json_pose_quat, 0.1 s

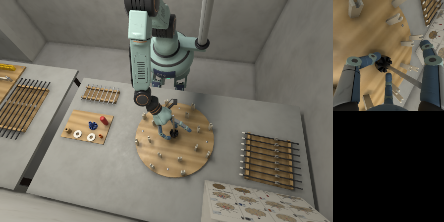R 448 147 82, 21 59 -78, 90 20 39, 91, tips 0 -28 147, 71 41 147, -42 25 147. Base. Camera 790 216 929, -46 -14 -88, -20 98 -5
{"arm": {"position": [0.448, 0.147, 0.082], "rotation": [0.091, -0.547, -0.769, -0.318], "gripper": 0.091, "thumb": [0.000, -0.028, 0.147], "index": [0.071, 0.041, 0.147], "middle": [-0.042, 0.025, 0.147]}, "base": [0.000, 0.000, 0.000]}

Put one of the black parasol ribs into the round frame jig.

{"arm": {"position": [0.433, 0.135, 0.103], "rotation": [0.085, -0.550, -0.774, -0.301], "gripper": 0.090}}
